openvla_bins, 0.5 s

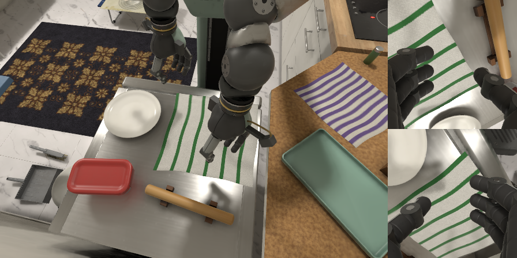R -66 -171 623, 2 48 87, 69 -64 33, 45, tips 0 -34 145, 23 28 147, 0 28 147, -23 28 147. L 62 47 495, -8 62 78, -71 51 -48, 46, tips 0 34 145, 23 -29 147, 0 -29 147, -23 -29 147. Camera 1465, -2 -48 -88

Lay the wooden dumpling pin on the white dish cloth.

144 131 145 126 102 79 82 128 132 128 128 128 128 128 128 128 128 128 128 97 177 137 121 94 87 87 128 125 128 128 126 128 128 126 128 128 126 128
